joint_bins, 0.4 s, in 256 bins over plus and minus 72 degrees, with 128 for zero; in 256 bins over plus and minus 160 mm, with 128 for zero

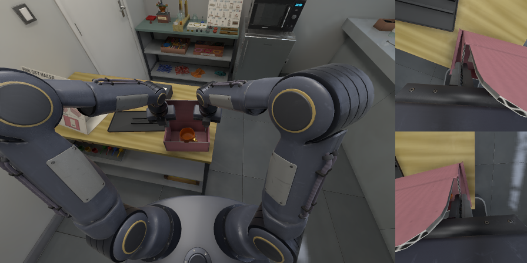R joints -46 35 -24 100 -14 46 43, 472 -41 178, 21 -1 -98, -15 -99 -2, 2. L joints -17 25 -2 106 -29 46 40, 473 146 176, 20 0 -98, 13 -99 3, 2. Torso joints 554. Base. Head 0 54. Camera 46 0 718, 58 0 -81, 0 -100 0

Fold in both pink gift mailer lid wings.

100 132 103 156 104 85 159 9 104 124 101 158 76 86 179 9 128 128 128 128 128 128
